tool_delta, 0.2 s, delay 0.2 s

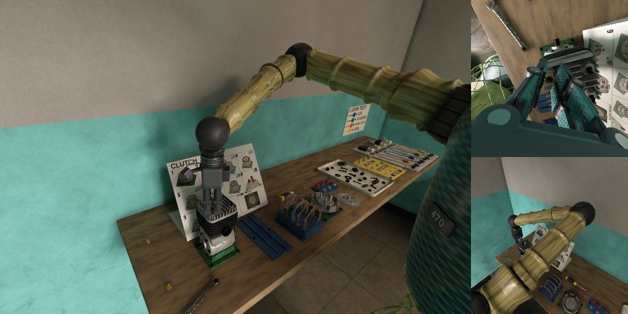R -53 416 548, 0 100 0, -7 0 100, 18. Base. Camera 642, 2 41 91, 100 -4 0

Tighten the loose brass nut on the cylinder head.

R500500502500500493482 B500500500
